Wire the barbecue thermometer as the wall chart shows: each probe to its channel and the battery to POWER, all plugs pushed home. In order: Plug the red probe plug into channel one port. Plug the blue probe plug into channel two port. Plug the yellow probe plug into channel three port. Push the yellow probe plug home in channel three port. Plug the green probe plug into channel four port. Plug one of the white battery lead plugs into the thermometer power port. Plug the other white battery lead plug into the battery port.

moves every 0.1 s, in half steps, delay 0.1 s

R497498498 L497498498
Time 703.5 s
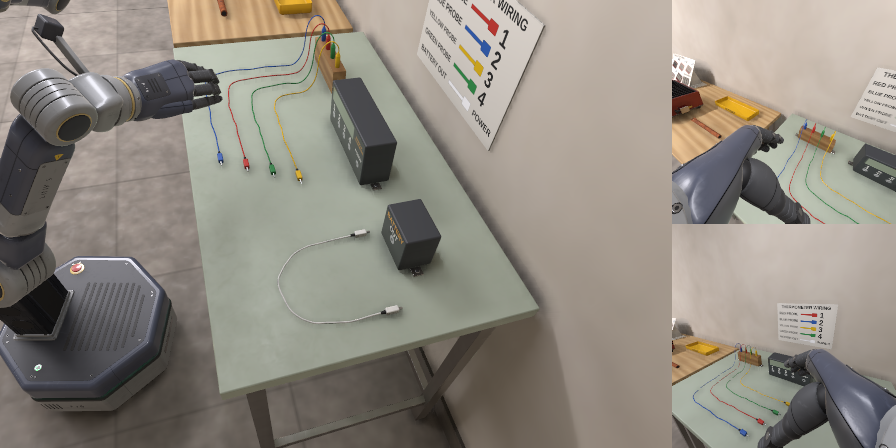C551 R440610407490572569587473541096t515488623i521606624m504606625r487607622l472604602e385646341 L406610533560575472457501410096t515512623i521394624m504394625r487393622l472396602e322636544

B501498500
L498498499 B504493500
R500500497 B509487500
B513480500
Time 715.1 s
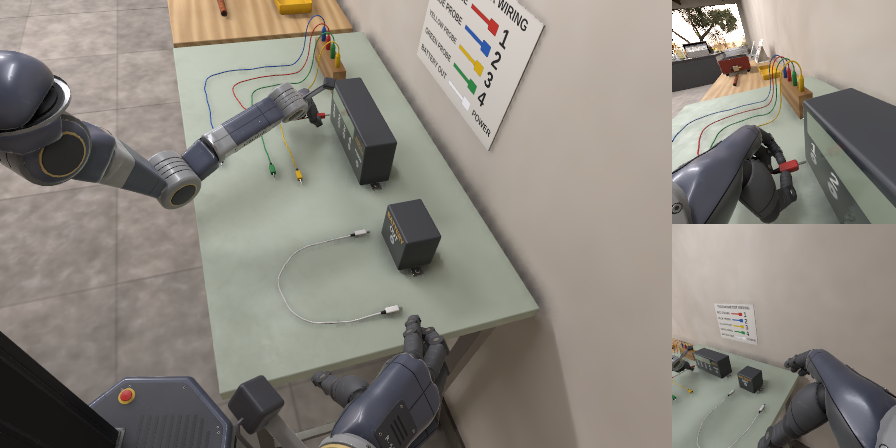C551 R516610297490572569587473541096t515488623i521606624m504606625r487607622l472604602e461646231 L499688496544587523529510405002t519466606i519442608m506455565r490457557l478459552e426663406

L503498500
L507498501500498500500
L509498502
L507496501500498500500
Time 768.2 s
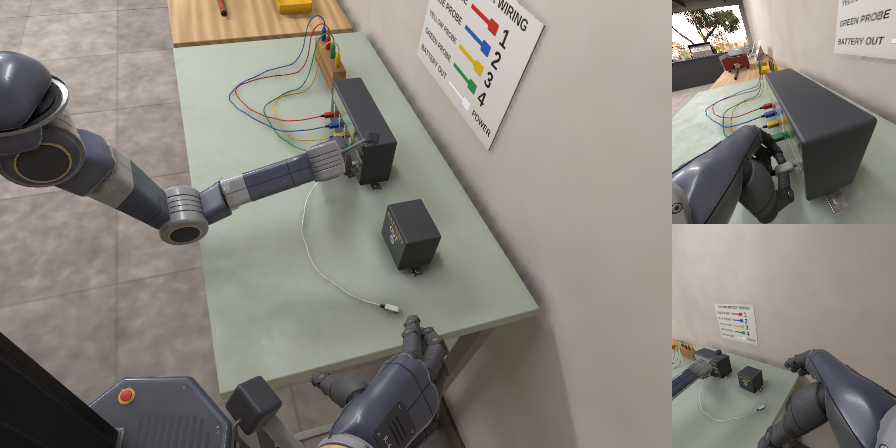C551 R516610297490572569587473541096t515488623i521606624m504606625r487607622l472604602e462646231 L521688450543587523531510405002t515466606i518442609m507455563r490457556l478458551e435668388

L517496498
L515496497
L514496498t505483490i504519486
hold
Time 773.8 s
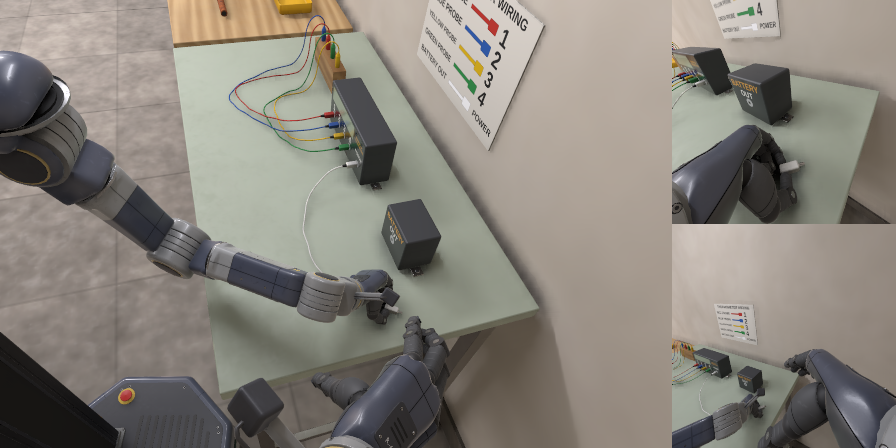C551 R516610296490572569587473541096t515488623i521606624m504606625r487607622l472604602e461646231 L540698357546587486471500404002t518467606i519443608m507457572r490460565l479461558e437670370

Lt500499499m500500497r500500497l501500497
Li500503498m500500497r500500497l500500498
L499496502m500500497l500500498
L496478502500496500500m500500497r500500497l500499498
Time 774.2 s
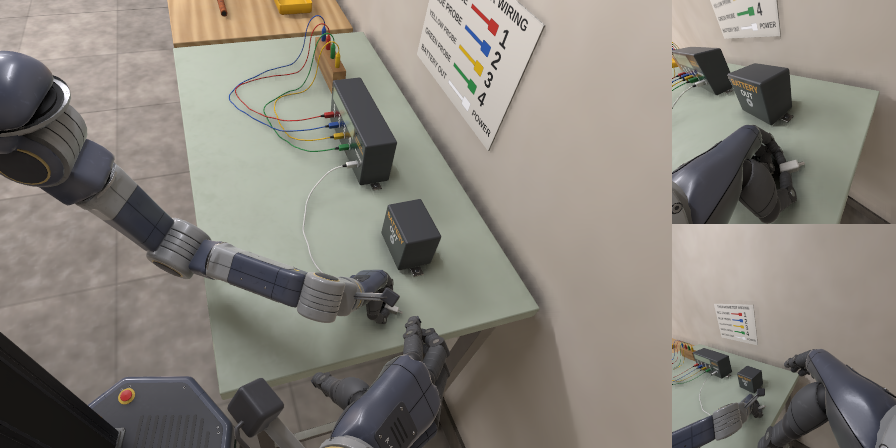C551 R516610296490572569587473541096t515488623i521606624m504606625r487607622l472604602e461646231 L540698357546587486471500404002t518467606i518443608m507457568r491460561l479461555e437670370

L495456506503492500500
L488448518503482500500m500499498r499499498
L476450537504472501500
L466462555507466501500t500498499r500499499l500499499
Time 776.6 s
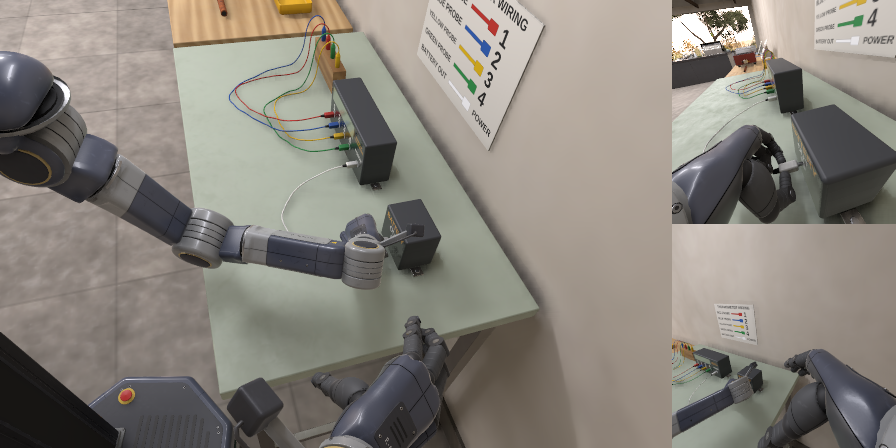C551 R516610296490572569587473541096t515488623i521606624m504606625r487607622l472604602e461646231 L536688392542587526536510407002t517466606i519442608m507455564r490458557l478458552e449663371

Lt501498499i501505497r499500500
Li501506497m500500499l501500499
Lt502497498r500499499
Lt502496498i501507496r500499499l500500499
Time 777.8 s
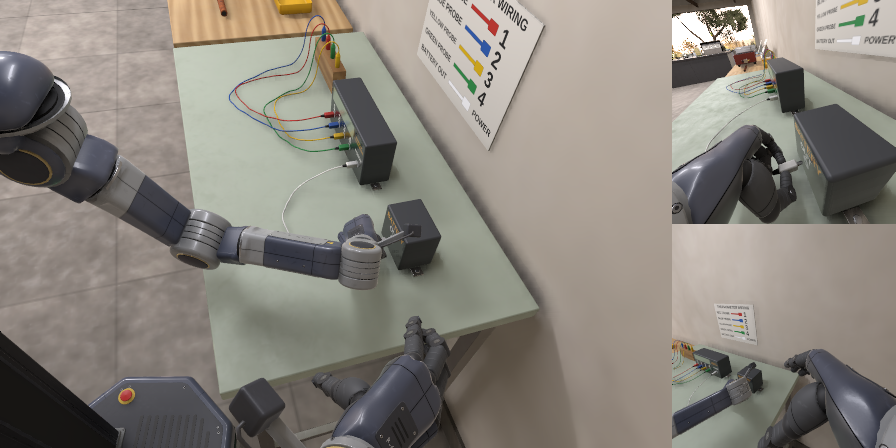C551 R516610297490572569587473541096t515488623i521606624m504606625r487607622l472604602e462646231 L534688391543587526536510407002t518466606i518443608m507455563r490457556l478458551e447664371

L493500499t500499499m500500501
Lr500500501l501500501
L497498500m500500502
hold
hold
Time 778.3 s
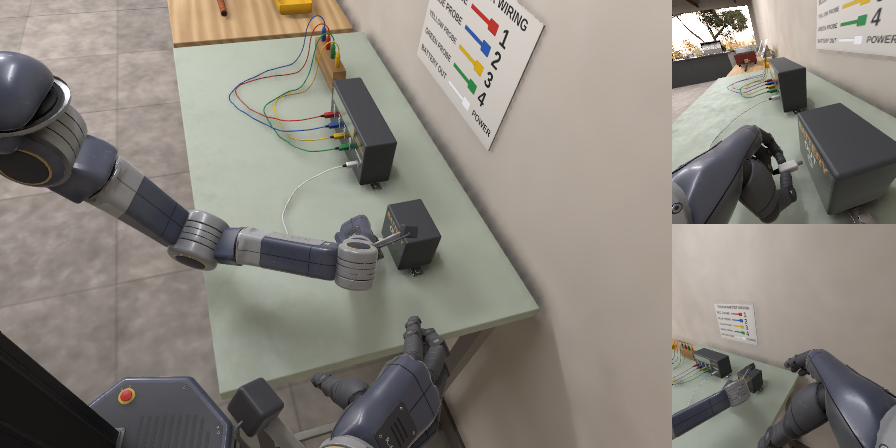C551 R516610296490572569587473541096t515488623i521606624m504606625r487607622l472604602e462646231 L533688391542587526536510407002t518467606i519443608m507455564r490457557l478458552e447665371

L502498501500504500500
L506498505500508500500
L506500505500510500500
L506500505500508500500
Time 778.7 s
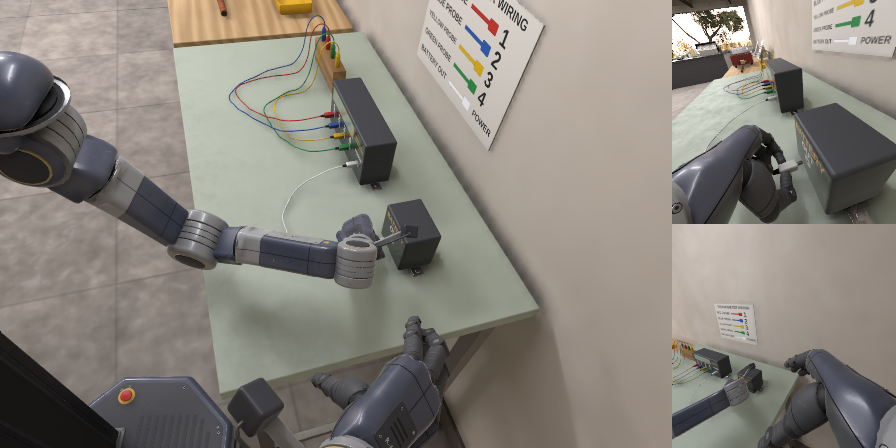C551 R516610296490572569587473541096t515488623i521606624m504606625r487607622l472604602e461646231 L534688391543587524531510405002t518467606i519443608m507455565r490457557l478458552e446665372

L506498505500504500500
L505498504
L506498502
L506498502
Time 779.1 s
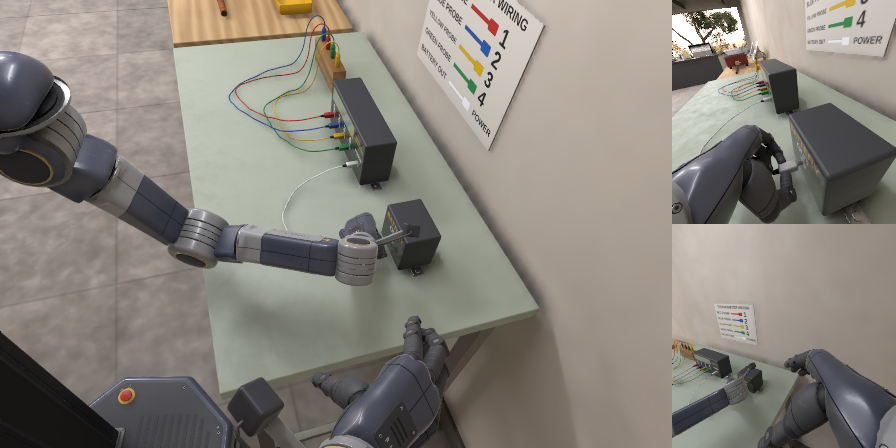C551 R516610296490572569587473541096t515488623i521606624m504606625r487607622l472604602e461646231 L536688392544587523529510405002t518467606i519443608m507455565r490457557l478458552e447664372

Lr500501501
L503498502t500498498i501505497r500501500
Lt500497498m500500499r500500499
Li501506497l500500499
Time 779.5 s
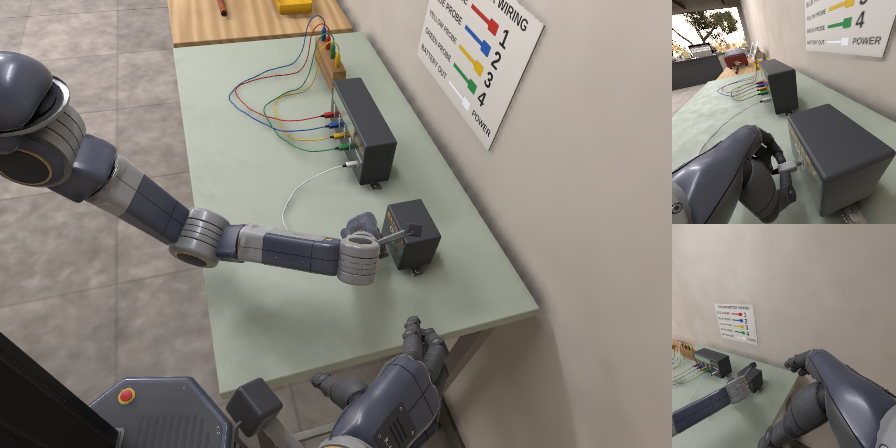C551 R516610296490572569587473541096t515488623i521606624m504606625r487607622l472604602e461646231 L536688392544587523529510405002t518466606i519442608m507455565r490458557l478459552e447664372

Lt501496498i501507496m500500498
Lt501495498i501508496
hold
hold
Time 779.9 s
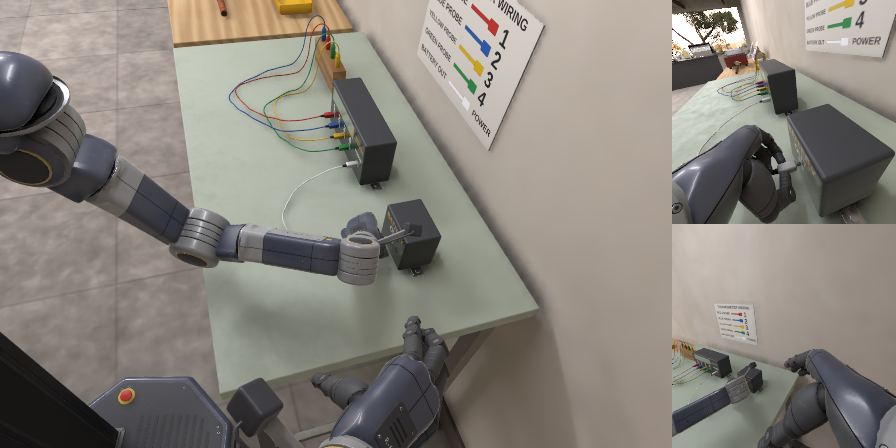C551 R516610296490572569587473541096t515488623i521606624m504606625r487607622l472604602e461646231 L536688392544587523529510405002t517466606i518442608m507455563r490458557l478459551e447664372

Lt502490495i503512493m500500501
L501498498t503485491i504517489
hold
L504498495t503483491i499519487m500500499
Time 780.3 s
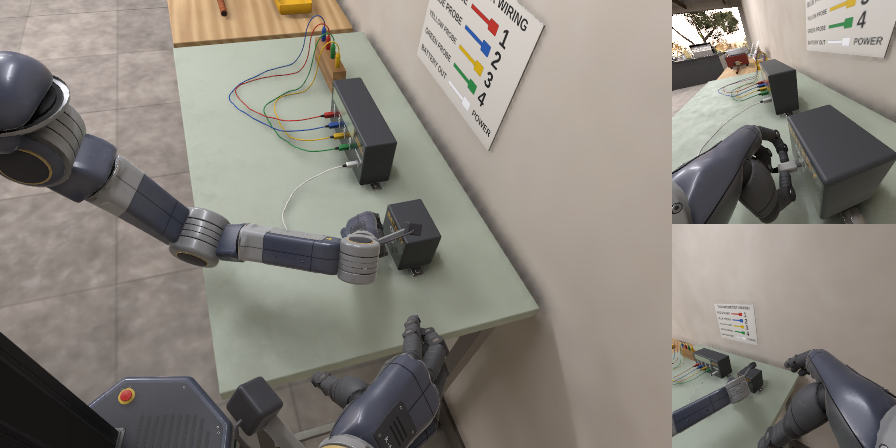C551 R516610297490572569587473541096t515488623i521606624m504606625r487607622l472604602e462646231 L537688392544587523529510405002t517466606i519442608m507455564r490458557l478459551e448664372

L503500500
L503498502
L505498504i504519487
L508498503
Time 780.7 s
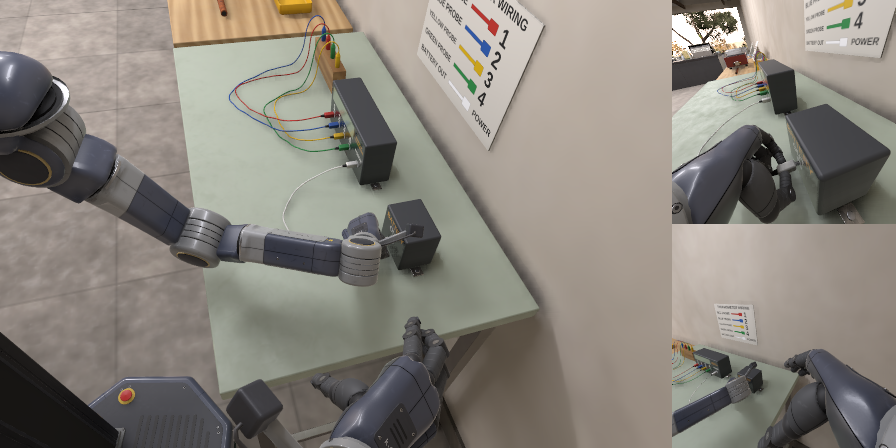C551 R516610296490572569587473541096t515488623i521606624m504606625r487607622l472604602e461646231 L537688392544587523529511405002t517466606i518443608m507455563r490458557l478459551e448664372

L510498503
L510496503
L512496502
L513496503
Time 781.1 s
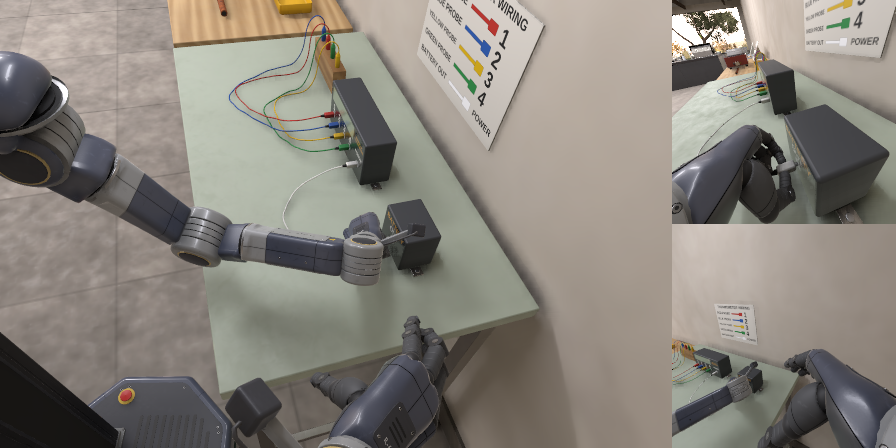C551 R516610296490572569587473541096t515488623i521606624m504606625r487607622l472604602e462646231 L537688392543587523530511405002t517466606i519442608m507455563r490458557l478459551e449663372

L515496504
L515496504
L513496503
L513496503
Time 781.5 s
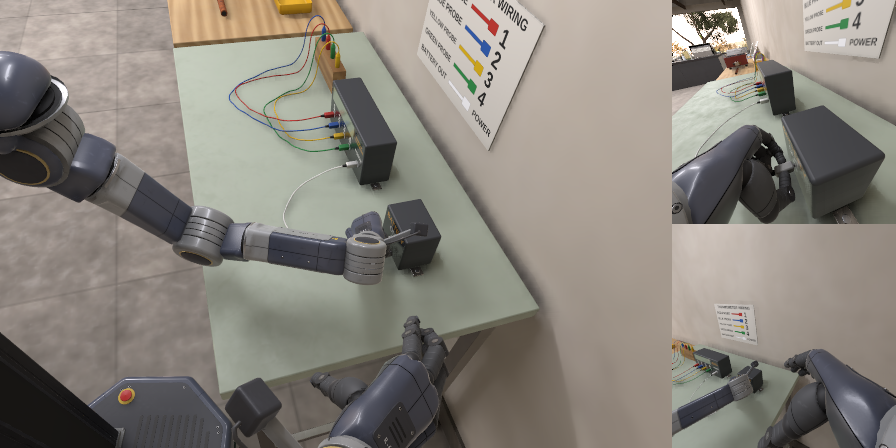C551 R516610296490572569587473541096t515488623i521606624m504606625r487607622l472604602e462646231 L539688392543587523530511405002t517466606i519442608m507455563r490458557l478459551e450662372

L512496502
L513494500
hold
L512496502
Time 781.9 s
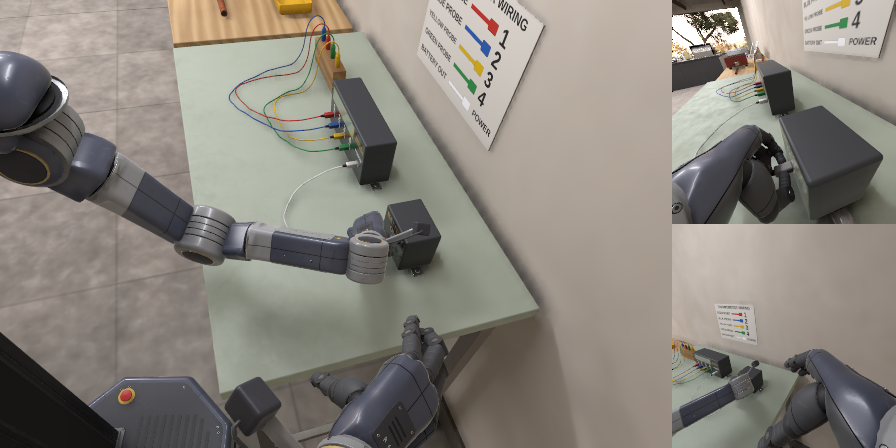C551 R516610296490572569587473541096t515488623i521606624m504606625r487607622l472604602e462646231 L539688393543587523530511405002t516466606i519442608m507455563r490458557l478459551e451662372

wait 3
L506498502t503491496i502511494
L500498503t500499500i500501500
L500498503t500502500i500499500
L500496503t500503501i500497500
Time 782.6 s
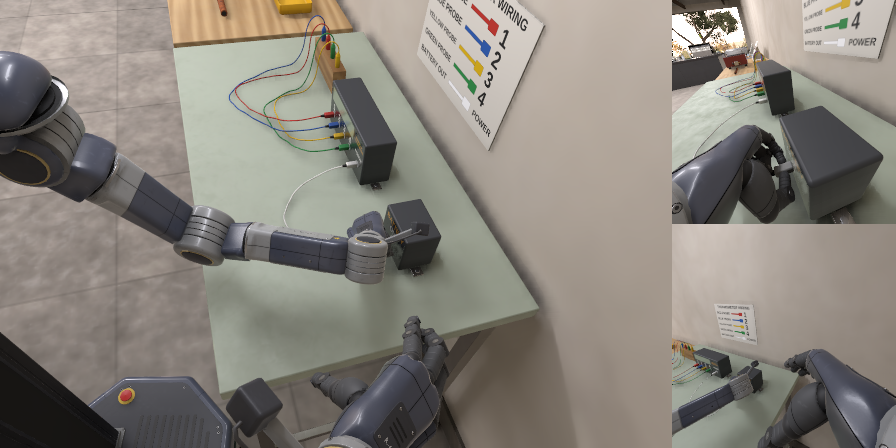C551 R516610296490572569587473541096t515488623i521606624m504606625r487607622l472604602e462646231 L540688393544587523529510405003t516467606i519442609m507455563r490458557l478459551e450662372

L499486502t500505501i499496500
L496474499t500507500i499491499m500501503r500501502l500501501
L490460497t500513500i498484499m500501506r500501504l501503503
L480450497500502500500t499514502i498483501l501502505
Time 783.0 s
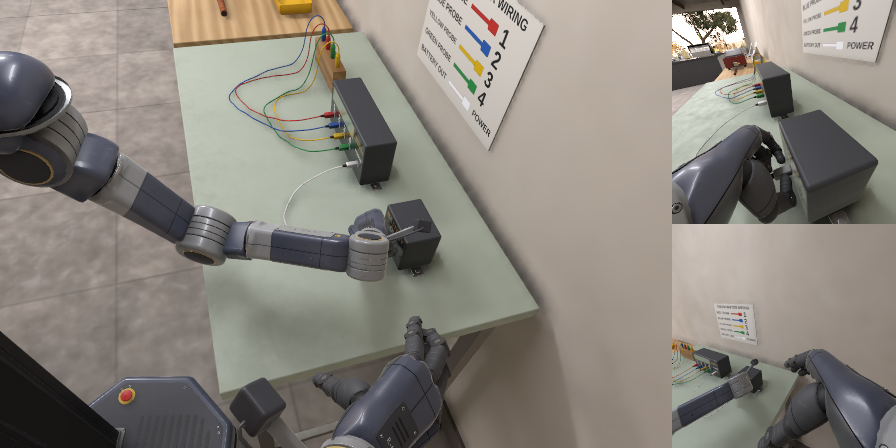C551 R516610296490572569587473541096t515488623i521606624m504606625r487607622l472604602e462646231 L539684393544587523529510405013t516473607i518435608m507456564r490458558l478459552e451662372

L466440498499510494500t499510501i498489501m499500506r500503504l500501503
L450434501496518489500m499500506r500502504l500500502e457528522
L435438505494526482500l500500502e434540525
L427444506492532478500m500500503r500500502
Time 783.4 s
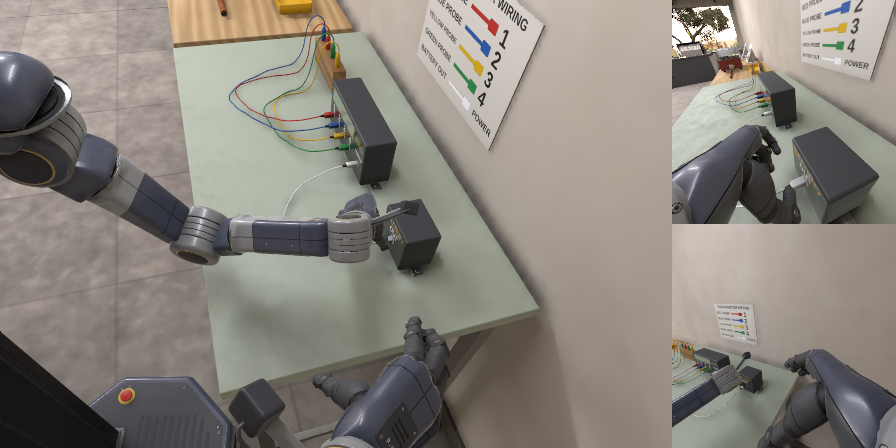C551 R516610296490572569587473541096t515488623i521606624m504606625r487607622l472604602e461646231 L531671392551584516520507402031t515485608i516421609m506457572r490461563l478461556e441668376

L427450506493530479500r500500502l501500502
L435456505495526481500
L449466503496520486500r500499501l500500502
L462474503499512492500r500499501
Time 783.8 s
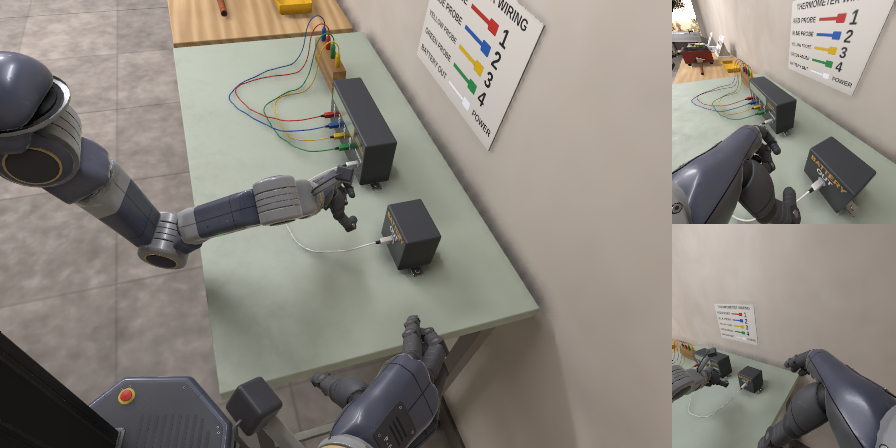C551 R516610297490572569587473541096t515488623i521606624m504606625r487607622l472604602e462646231 L517660393565576500499501400032t515485608i516421609m506457574r490461565l479461558e425675376

L478486503
L492496501498502499500
hold
hold
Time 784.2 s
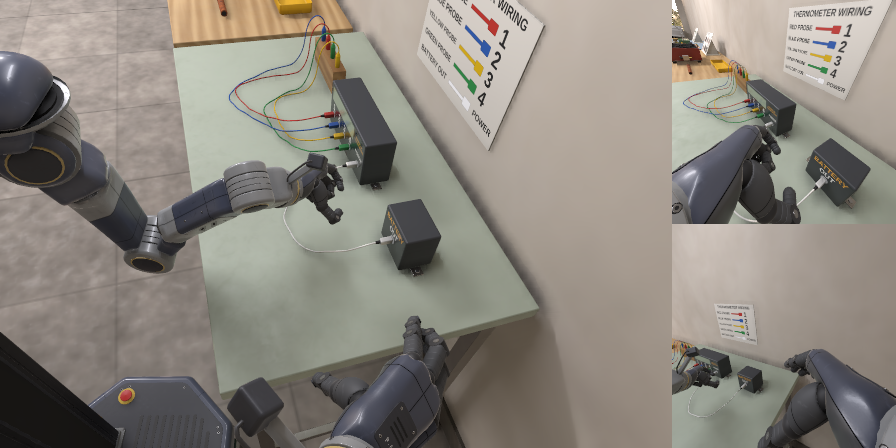C551 R516610297490572569587473541096t515488623i521606624m504606625r487607622l472604602e462646231 L513658393567574496495500400032t515485608i516421609m506457574r490460566l478461559e422676376

L497498500
hold
hold
hold
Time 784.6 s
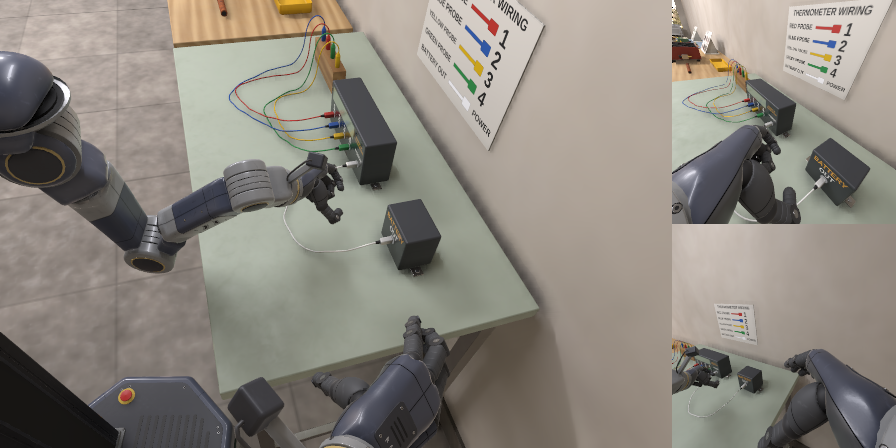C551 R516610297490572569587473541096t515488623i521606624m504606625r487607622l472604602e462646231 L513658393567574496495500400032t515485608i516421609m506457574r490460566l478461559e423676376

hold
hold
hold
hold
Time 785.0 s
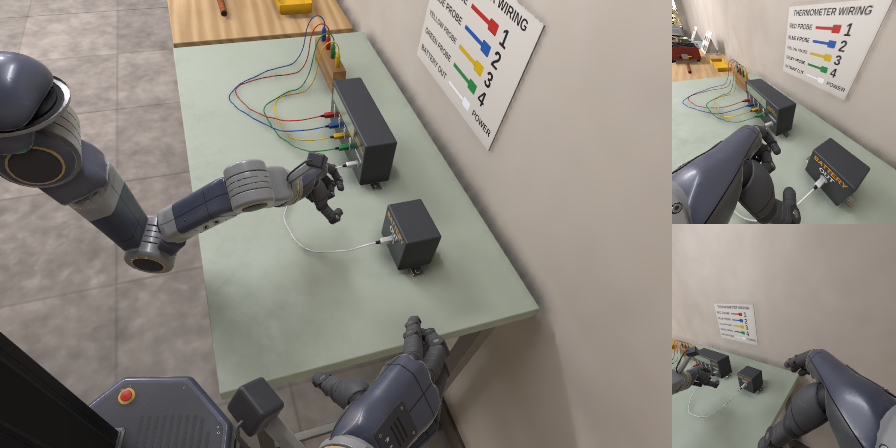C551 R516610297490572569587473541096t515488623i521606624m504606625r487607622l472604602e462646231 L513658393567574496495500400032t515485608i516421609m506457574r490460566l478461559e423676376

done
